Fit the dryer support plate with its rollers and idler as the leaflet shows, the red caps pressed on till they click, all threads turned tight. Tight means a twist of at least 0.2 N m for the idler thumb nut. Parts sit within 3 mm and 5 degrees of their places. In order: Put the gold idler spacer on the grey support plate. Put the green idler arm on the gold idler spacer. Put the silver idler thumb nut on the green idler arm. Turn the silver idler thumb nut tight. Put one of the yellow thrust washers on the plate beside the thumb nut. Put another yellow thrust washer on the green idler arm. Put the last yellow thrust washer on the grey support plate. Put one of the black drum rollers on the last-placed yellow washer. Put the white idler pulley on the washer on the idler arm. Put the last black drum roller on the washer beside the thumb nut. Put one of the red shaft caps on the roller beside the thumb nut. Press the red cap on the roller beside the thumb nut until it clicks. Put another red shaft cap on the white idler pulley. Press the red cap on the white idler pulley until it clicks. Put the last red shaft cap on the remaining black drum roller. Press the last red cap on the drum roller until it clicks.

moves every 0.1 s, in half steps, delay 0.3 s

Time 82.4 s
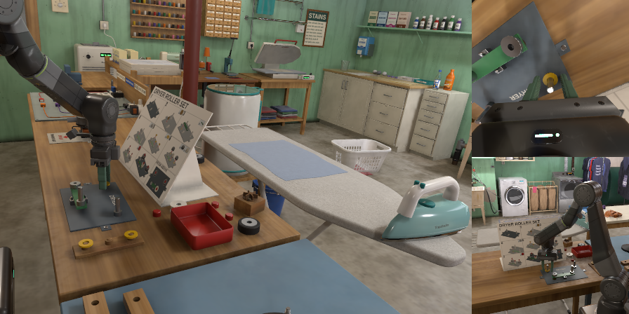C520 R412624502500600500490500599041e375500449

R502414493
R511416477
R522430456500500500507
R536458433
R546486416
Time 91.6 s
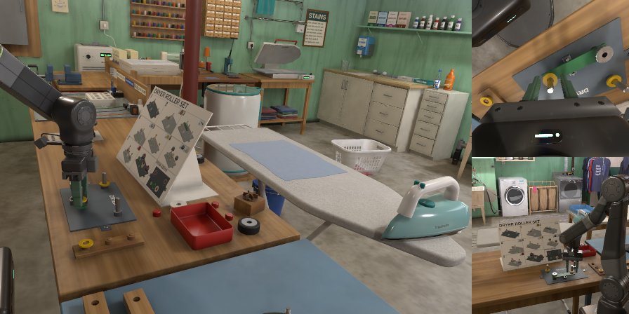C520 R409618466500600500490500599041e366492419

R515440460
R531468430
R540492416
R539506412
R541510410
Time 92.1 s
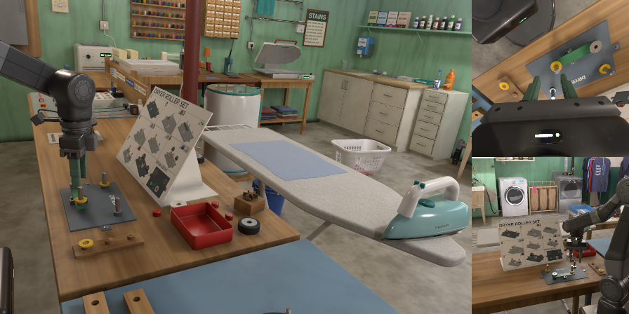C520 R413602457500600500490500599041e357492404

R541510410
R536520417
R532530428
R526538445
R519540459
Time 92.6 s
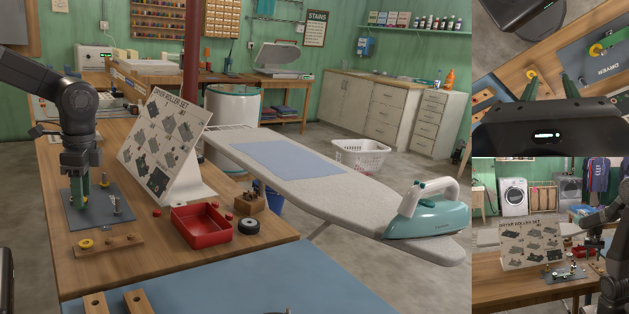C520 R423605433500600501490499599048e354492405

R510534475
R505524488
R502512496
R500504500
hold
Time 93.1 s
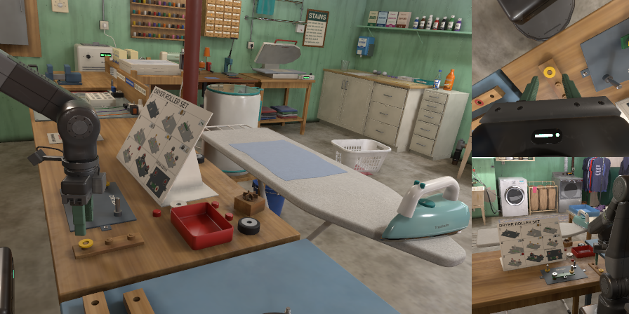C520 R428614423500600500490500599048e362492410

hold
R500522500
R500542500
R501544501
R500534500
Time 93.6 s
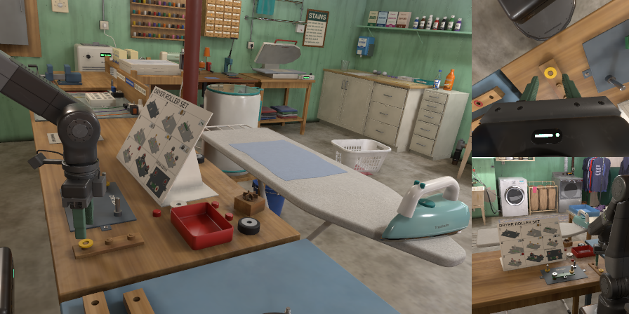C520 R428616423500600500490500599048e364492411

R500520500
hold
hold
R499498499500500500460
R499498499500500500460
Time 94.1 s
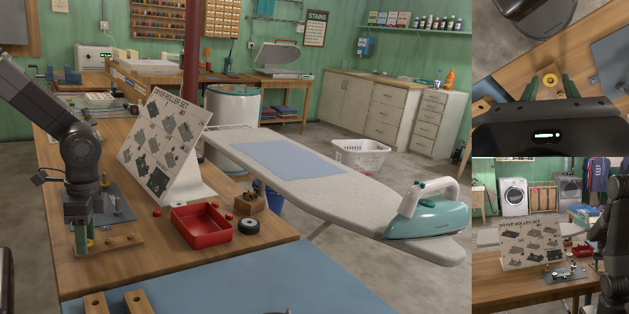C520 R428624424500600500490500599048e372492415

R500500500500500500460
R499500501500500500462
hold
R500500500
hold
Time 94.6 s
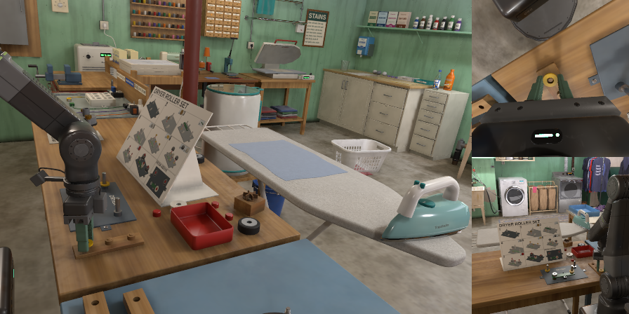C520 R428624423500600500490500599029e372492415

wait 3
R499482501
R500462506
R503446524
R506438546
R509436561
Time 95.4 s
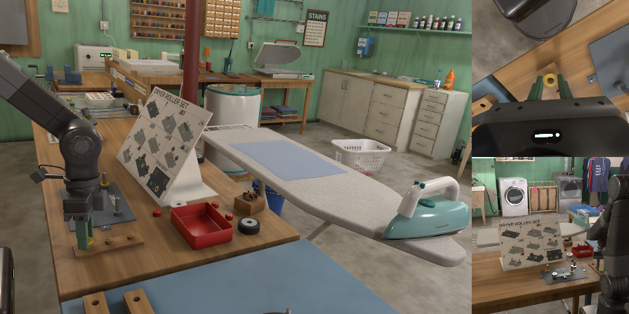C520 R428620424500600500490500599029e368492413

R509440570
R510458580
R511478587
R512488586
R512490580
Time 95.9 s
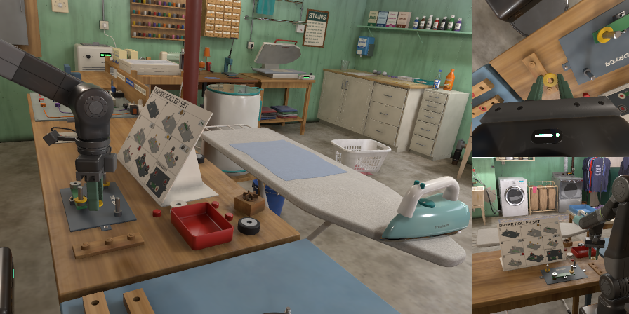C520 R430604441500600499490501599029e362492410

R509494567
R505500554
R504508534
R503514519
R501510507
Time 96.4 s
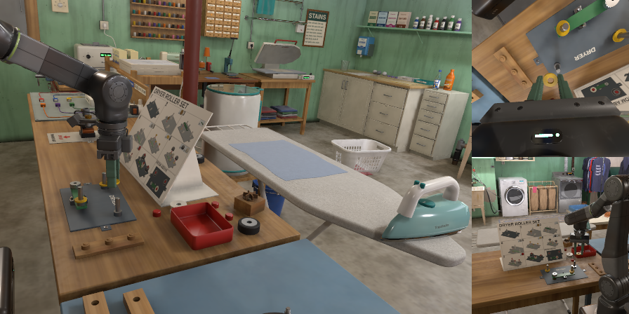C520 R433602462500600499490501599029e369492418

hold
hold
hold
hold
R499518499
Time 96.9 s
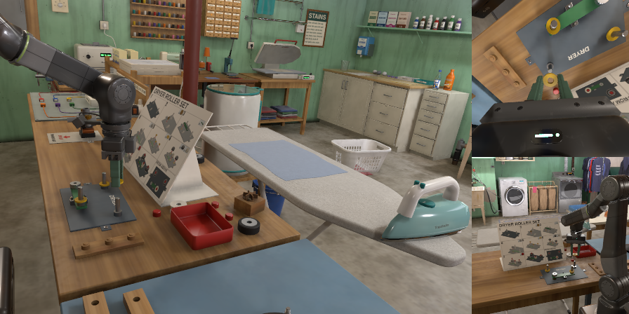C520 R433604464500600500490500599029e371493421

R499536499
R501544499
R501544499
R499536499
R500528500
R499532499
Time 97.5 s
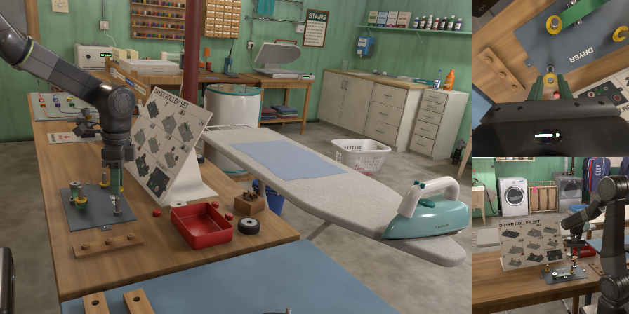C520 R433612464500600500490500599029e375494425

R499540499
R500536500
R500526500
R499514499
hold
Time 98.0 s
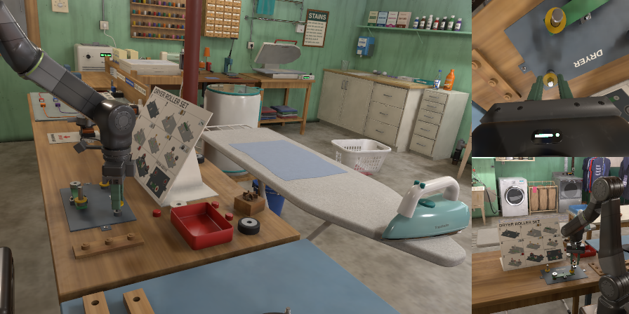C520 R433622464500600500490500599029e381496431

hold
R499500499500500500512
hold
hold
hold
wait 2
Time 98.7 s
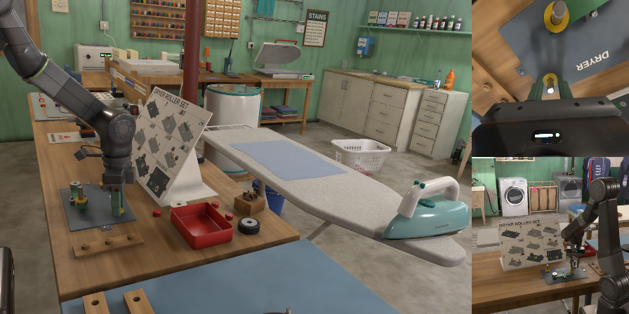C520 R433624464500600500490500599029e382496432

R500498500
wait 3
R500476500
R500450500
R499424499
R504408499500500500535
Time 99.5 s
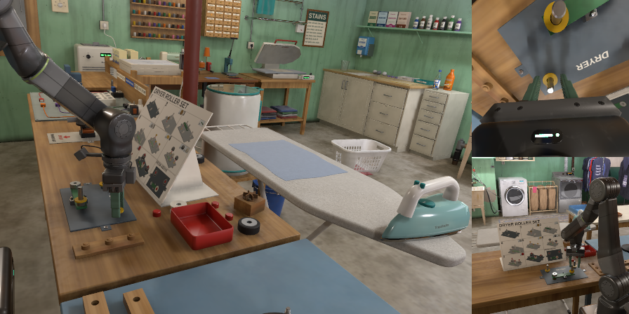C520 R434622464500600500490500599041e381496431

R531414496
R565436495
R592468495500500500500
R604492493
R608504492
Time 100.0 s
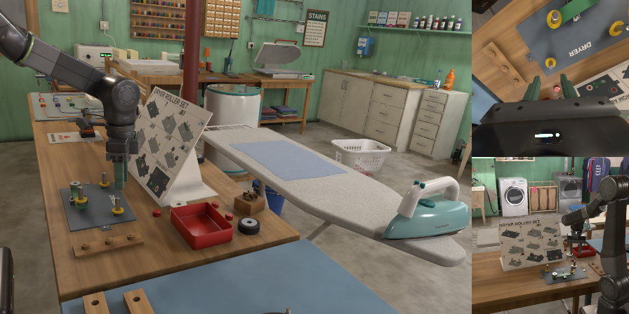C520 R441601464500600500490500599055e374493423

R609506494
R608508492
R607508493
R607506493
R607506493
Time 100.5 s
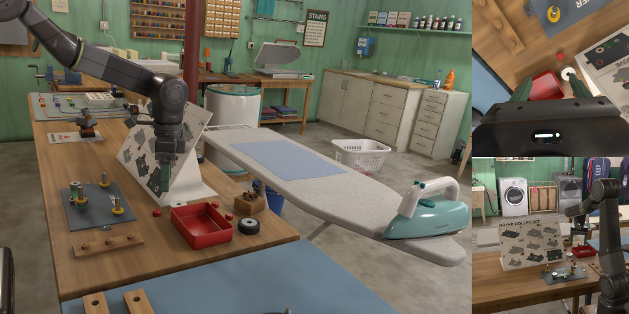C520 R471601462500600500489500599076e395499432

R607506493
R604508493
R601514493
R595520493
R577530496
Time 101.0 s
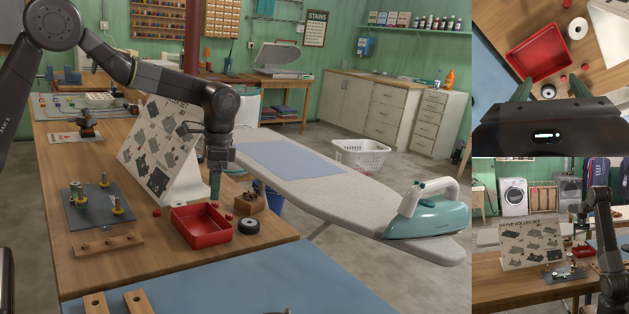C520 R501604461500600500489500599076e417512437

R553538496
R526536499
R506526500
R497514500
R497504500
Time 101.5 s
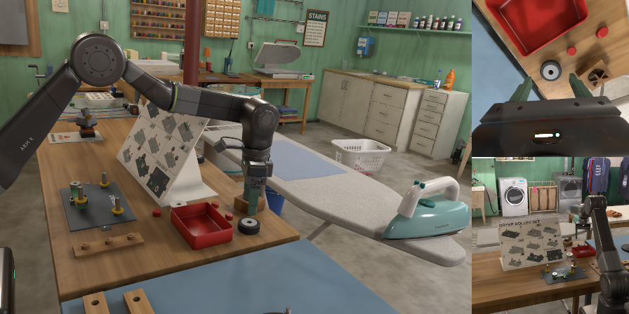C520 R519612459500600500489500599076e433525440

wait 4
R497496500
hold
hold
hold
R499514501
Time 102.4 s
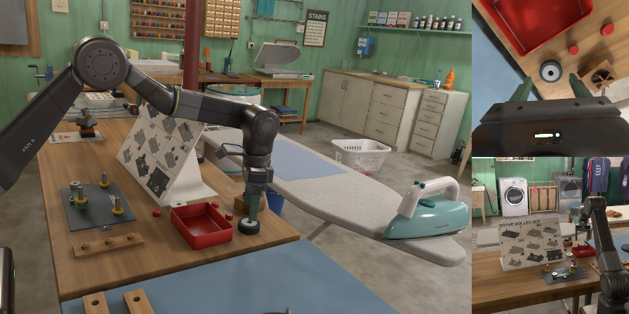C520 R519614460500600500489500599076e433526440

R499532501
R500544500
R500546500
R497540500
R497526500
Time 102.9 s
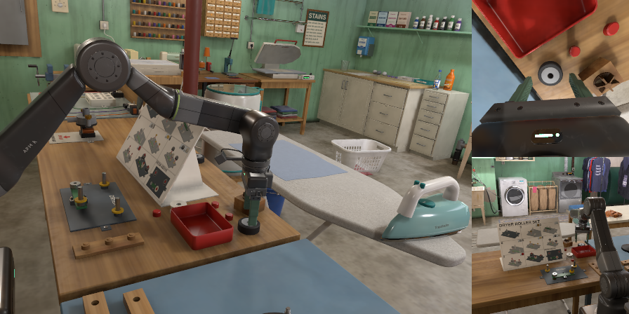C520 R519620460500600500489500599076e435528441

R500510500
hold
hold
R497498500500500500460
R497498500500500500460
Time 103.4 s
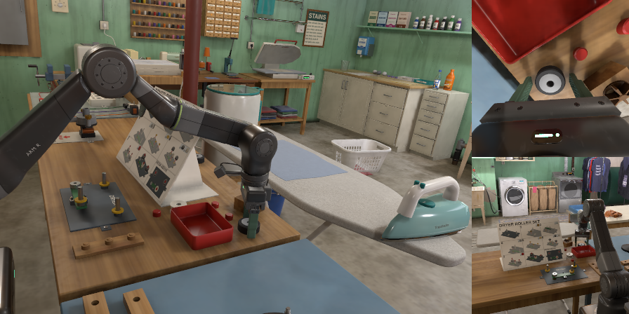C520 R520627460500600500489500599076e437530442

R497498500500500500460
hold
R497498500500500500460
R499498499500500500490
R499498499500500500490
R497498500500500500490
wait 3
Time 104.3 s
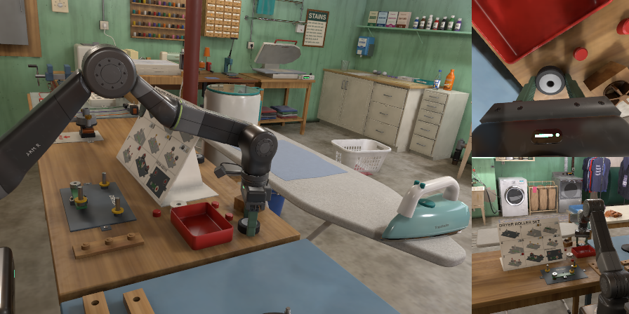C520 R519627460500600500489500599057e437530442

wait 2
R497476500
R492452500
R472432501
R449426503
R420444504
R401468506
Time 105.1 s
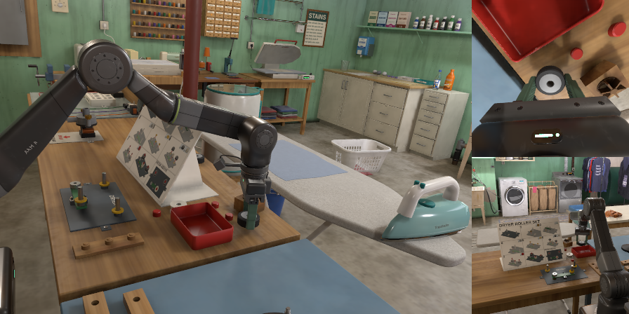C520 R517618460500600500489500599057e433525441

R392480505
R392482505
R392482505
R392480505
R392482505
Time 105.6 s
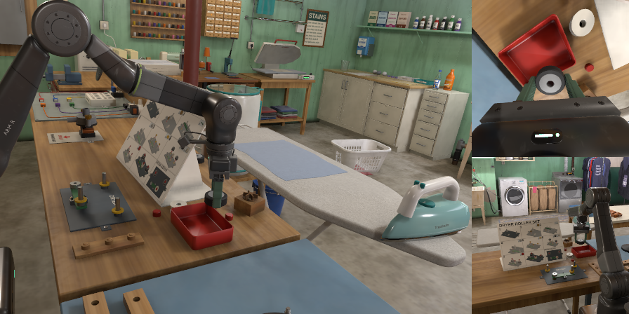C520 R491608461500600500489500599057e411508437

R392482505
R392482505
R392480505
R394482504
R399484504
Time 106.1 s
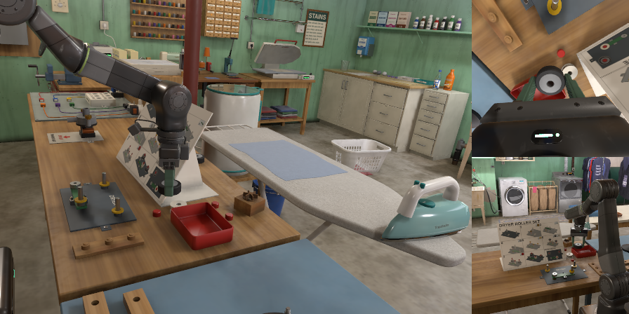C520 R461604463500600500489500599057e389497430

R415496504
R433508503
R459518502
R479520500
R493512501
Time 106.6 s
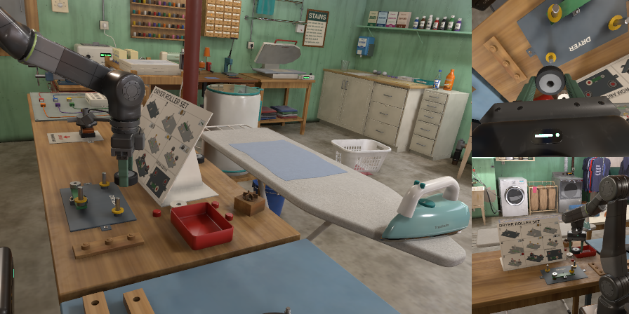C520 R436602464500600500490500599057e372493421

hold
R500500500
hold
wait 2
R501500499
hold
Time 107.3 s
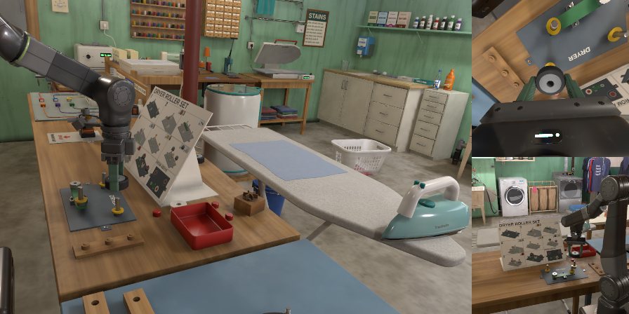C520 R433605464500600500489500599057e372493421

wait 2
R500518500
R499538499
R499540499
R499532499
R500532500
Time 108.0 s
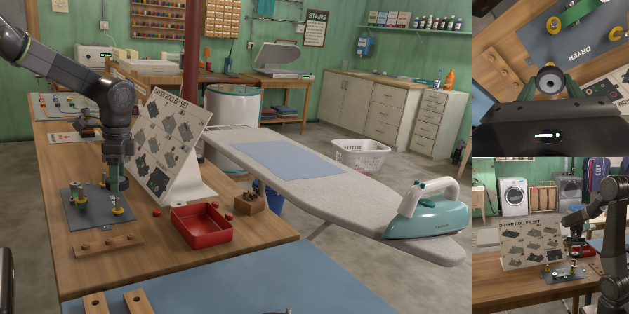C520 R433608464500600500489500599057e374493423

R500536500
R499536499
R499528499
R500514500
hold
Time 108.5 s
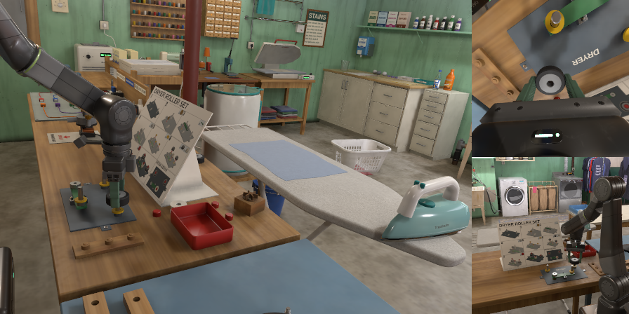C520 R433619464500600500489500599057e379495429

hold
R499500499501500499512
hold
hold
hold
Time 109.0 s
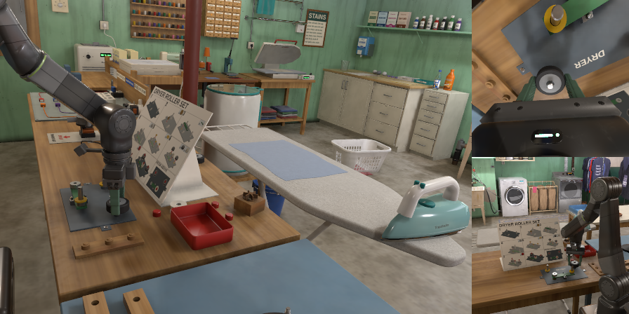C520 R433622464500600500489500599057e380495430

hold
hold
hold
hold
R500476500
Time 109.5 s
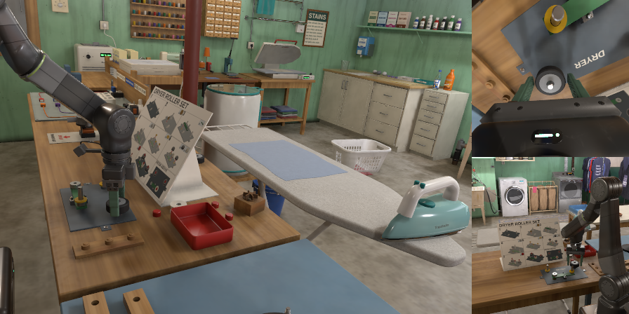C520 R433622464500600500489500599069e380495430

R500452500
R500426500500502500500
R507410502500506500487
R533414510500526500500
R564432521499548501500
R583450527499560501500
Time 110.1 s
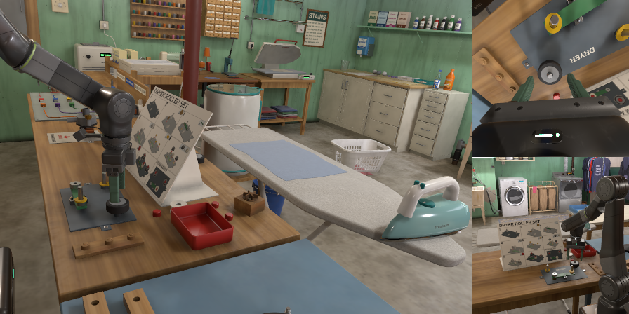C520 R434607464501600500492500600069e372493422

R588462529500564500500
R588468529501564499500
R586476528501564499500
R583494527500562500500
R575516524500556500500
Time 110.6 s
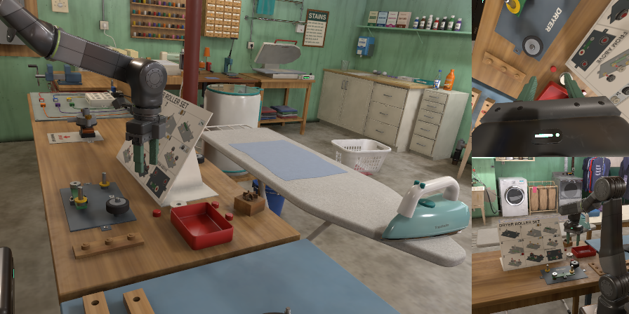C520 R455592472500600500545500589056e383496429

R545552514500534500500
R514582504
R499582499500502497500
R496568498
R496548498
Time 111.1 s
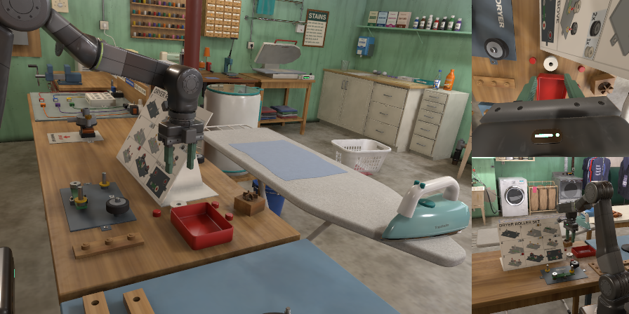C520 R471602477499600500576501565056e398502439

R499530499
R499514499
hold
hold
hold
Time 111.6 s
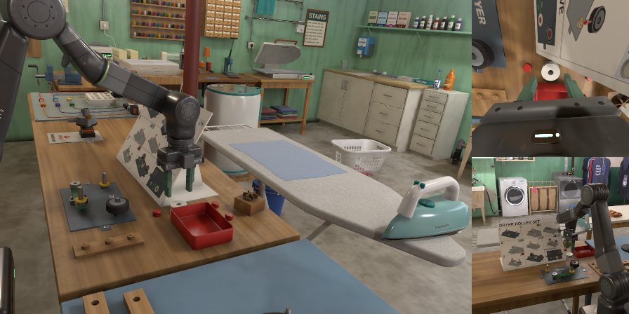C520 R471614477500600500576500565056e401505442

hold
R500514500
R501532499
R501546499
R499550499
R497540500
R497526500
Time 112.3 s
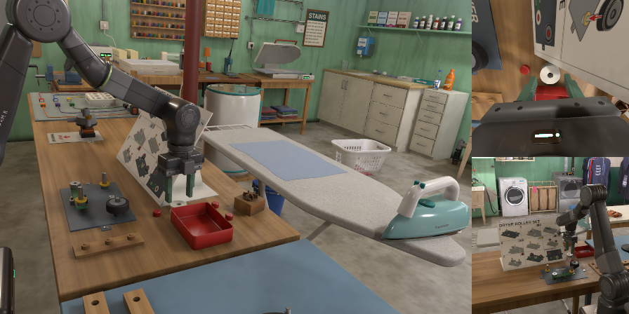C520 R471621477500600500576500565056e404507444

R499512499
hold
R499498499
R499498499500500500460
R499500499500500500460
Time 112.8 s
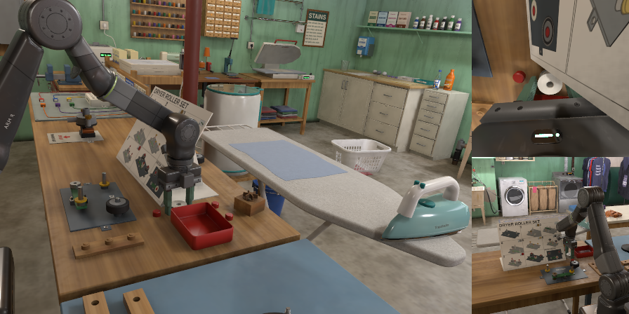C520 R471627477500600500576500565056e407509446

R499500499500500500460
hold
R499498499500500500460
R499498499500500500490
R499498499500500500490
R499498499500500500490
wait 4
